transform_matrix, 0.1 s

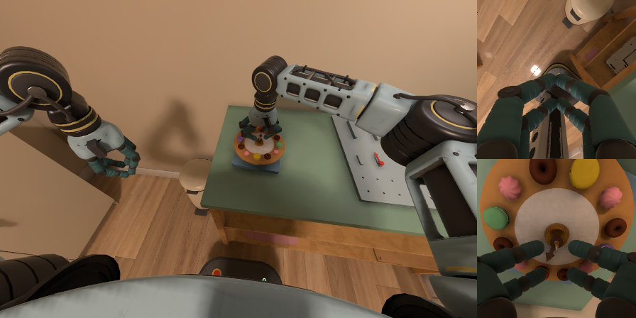R 536 -19 53, 8 3 -100, -26 97 0, 23, tips 19 -20 109, 19 20 109, -19 20 109, -19 -20 109. L 323 316 122, 0 -1 -100, 64 -77 1, 0, tips 18 5 130, 19 -8 131, -19 -6 130, -19 7 131. Base. Camera 127 9 454, 60 6 -80, 11 -99 0
right matrix: -0.962 -0.258 0.082 0.536 -0.257 0.966 0.025 -0.019 -0.086 0.003 -0.996 0.053; gripper: 0.023; thumb: 0.019 -0.020 0.109; index: 0.019 0.020 0.109; middle: -0.019 0.020 0.109; ring: -0.019 -0.020 0.109
left matrix: 0.768 0.640 0.001 0.323 0.640 -0.768 -0.007 0.316 -0.004 0.007 -1.000 0.122; gripper: 0.000; thumb: 0.018 0.005 0.130; index: 0.019 -0.008 0.131; middle: -0.019 -0.006 0.130; ring: -0.019 0.007 0.131
base: 0.000 0.000 0.000

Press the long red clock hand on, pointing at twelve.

right matrix: -0.963 -0.258 0.082 0.536 -0.257 0.966 0.025 -0.020 -0.086 0.003 -0.996 0.061; gripper: 0.024
left matrix: 0.768 0.640 0.001 0.323 0.640 -0.768 -0.007 0.316 -0.004 0.006 -1.000 0.122; thumb: 0.018 0.004 0.130; index: 0.019 -0.004 0.129; middle: -0.019 -0.003 0.128; ring: -0.019 0.003 0.128
base: 0.000 0.000 -0.001
